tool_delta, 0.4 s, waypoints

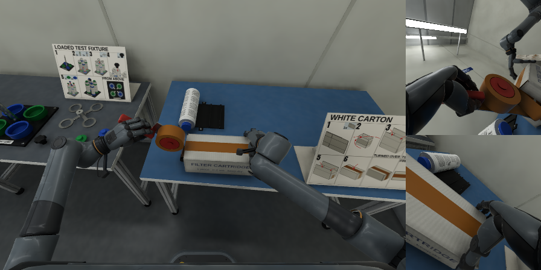R 190 588 383, 1 100 3, 7 -3 100, 96, tips 17 -26 116, 30 118 115, 6 118 117, -19 117 115. L -205 496 403, 70 44 57, -52 85 -3, 16, tips 16 -29 123, 25 -60 124, 6 -64 123, -14 -63 121. Base. Head 0 52. Camera 1467, 0 78 62, 100 0 0

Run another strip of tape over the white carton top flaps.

R500497503501500499500t501522509i500483506m498487503r500500500 L515460515480498516485t509464484i499517493m500509496r500507497 B500500500 E500501
